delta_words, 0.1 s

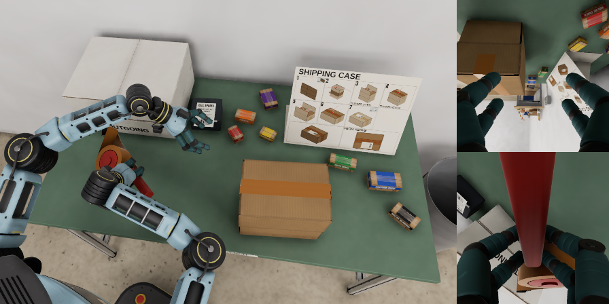R -325 880 440, 4 82 57, -67 44 -59, 15, tips 19 -16 131, 19 15 130, -19 15 131, -19 -16 130. L -96 793 524, 70 72 -4, 6 0 100, 75, tips 19 46 131, 19 -45 131, -19 -46 131, -19 46 131. Base. Camera 1062, -2 86 51, 100 2 0

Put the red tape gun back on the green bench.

R down 21 tipnear 3 cw 14 tipleft 11 close 15t500523489i500462473m500461472r500538475 L right 0t500501501i500501500m500500500r500500500 B500500500
